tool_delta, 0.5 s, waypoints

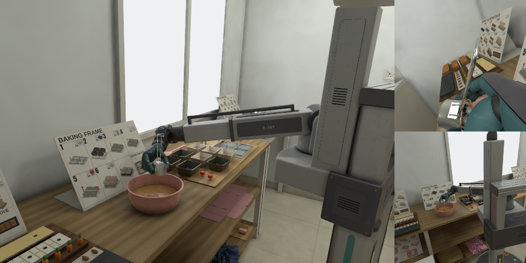R -132 409 978, 48 44 -76, -85 0 -53, 45, tips 16 15 122, 24 77 123, 7 75 123, -8 29 65, -17 31 56. Base. Camera 570, 1 25 97, 100 -4 0

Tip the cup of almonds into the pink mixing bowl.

R501510511500456497486t501519496i499492499m500487496r500500498l501500501
